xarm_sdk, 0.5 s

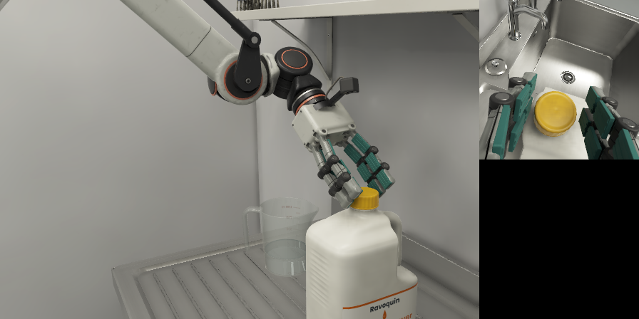R 731 -265 283, 9 -76 -65, -99 -13 1, 58. Camera 274 -852 544, 37 89 -28, 92 -40 -4
arm.set_servo_cartesian([730.7, -265.4, 283.4, 179.5, -49.6, -82.2])
arm.set_gripper_position(411)

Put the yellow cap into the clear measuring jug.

arm.set_servo_cartesian([731.1, -266.2, 282.4, 179.7, -50.0, -82.4])
arm.set_gripper_position(45)
